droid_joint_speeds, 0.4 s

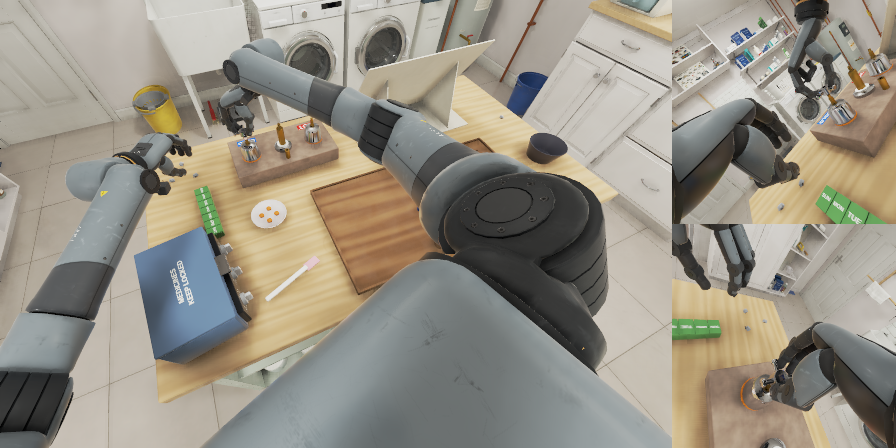R joints 56 41 -40 58 71 -57 -14, 760 -258 147, 0 2 -100, 87 50 1, 24, tips 17 26 123, 25 65 124, 6 68 124, -14 43 56. L joints 51 14 -42 65 48 -29 -5, 744 -80 148, 33 -33 -89, -62 63 -47, 32, tips 17 -23 124, 26 -71 125, 6 -71 124, -15 -71 121. Torso joints 772. Base. Head -40 57. Camera 104 -47 634, 42 -36 -83, -65 -76 0

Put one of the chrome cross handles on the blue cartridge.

[0.07, -0.05, 0.00, -0.17, 0.09, -0.05, -0.20, 0.91, 0.002, 0.015, -0.006, -0.001, -0.007, -0.002, 0.000, -0.005, -0.002, 0.000, 0.000, 0.000, 0.00, 0.00, 0.00, 0.00, -0.01, 0.00, 0.00, 0.67, 0.000, 0.000, 0.000, 0.000, 0.000, 0.000, 0.000, 0.000, 0.000, 0.000, 0.000, 0.000, 0.000, 0.000, 0.000, 0.000, 0.00, 0.00]
